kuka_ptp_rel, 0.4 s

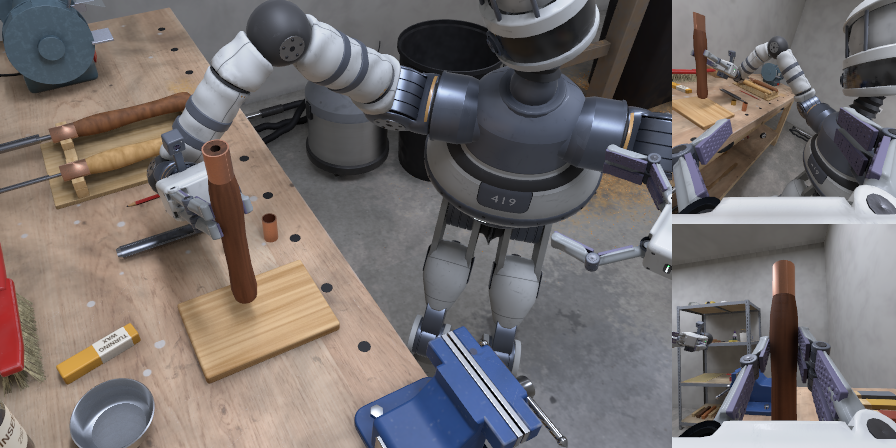R joints 162 25 -36 98 106 -115 45, 473 -331 221, 57 72 40, 80 -60 -5, 33. L joints 144 55 66 100 15 -72 112, 329 73 234, -39 -92 -7, -87 35 33, 120. Torso joints 389. Camera 930 -42 712, -68 -22 -70, -31 95 0

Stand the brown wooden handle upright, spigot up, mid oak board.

R: PTP_REL {A1 -2.34, A2 6.49, A3 7.57, A4 -2.73, A5 -6.15, A6 3.85, A7 -5.03}
R: GRIP(23.4)
